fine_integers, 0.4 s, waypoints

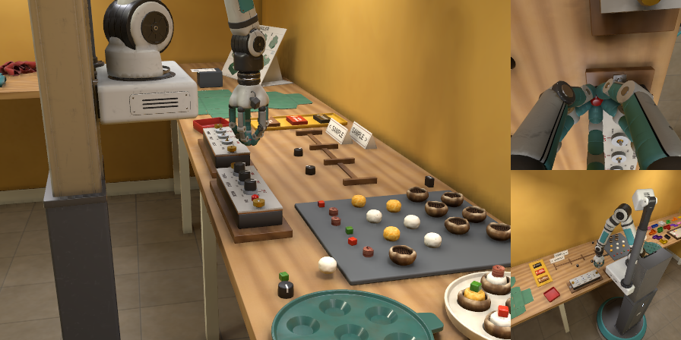R 343 156 104, 0 0 -100, -50 86 -1, 11, tips 0 -13 147, 13 -4 147, 8 12 147, -8 11 147, -12 -4 146. Base. Camera -32 -1287 528, 25 91 -32, 96 -26 -1
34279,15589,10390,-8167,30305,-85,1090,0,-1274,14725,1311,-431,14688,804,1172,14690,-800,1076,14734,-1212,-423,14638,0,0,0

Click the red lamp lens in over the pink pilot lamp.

30830,23032,9793,-8170,30324,70,0,0,-331,14211,89,-36,13983,96,135,14001,106,-106,13937,-74,-98,13991,-8,8,0
